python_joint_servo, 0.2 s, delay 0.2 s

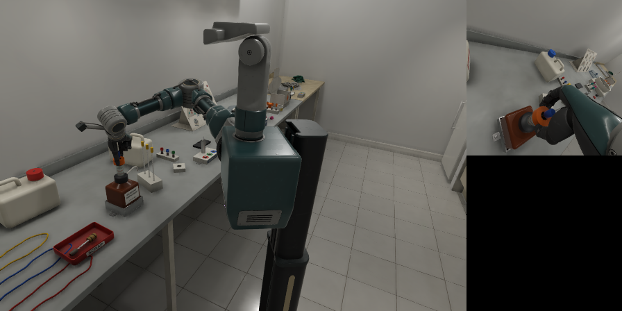R joints 117 67 -121 111 67 -102 123, 479 -386 223, 0 0 -100, 12 -99 0, 34, tips 14 23 124, 23 72 126, 7 73 125, -10 43 56, -22 42 51. Torso joints 708. Base. Camera 179 655 745, -13 -89 -43, -99 11 5
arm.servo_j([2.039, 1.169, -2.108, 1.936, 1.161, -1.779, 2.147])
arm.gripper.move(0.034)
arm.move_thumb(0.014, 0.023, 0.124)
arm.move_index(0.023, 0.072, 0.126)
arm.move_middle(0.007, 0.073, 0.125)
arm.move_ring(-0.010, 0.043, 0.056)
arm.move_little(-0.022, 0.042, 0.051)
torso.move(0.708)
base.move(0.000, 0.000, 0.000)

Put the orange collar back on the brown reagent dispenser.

arm.servo_j([1.961, 1.009, -2.077, 1.668, 1.454, -1.964, 2.640])
arm.gripper.move(0.020)
arm.move_thumb(0.020, 0.040, 0.120)
arm.move_index(0.022, 0.064, 0.124)
arm.move_middle(0.007, 0.065, 0.123)
arm.move_little(-0.021, 0.042, 0.050)
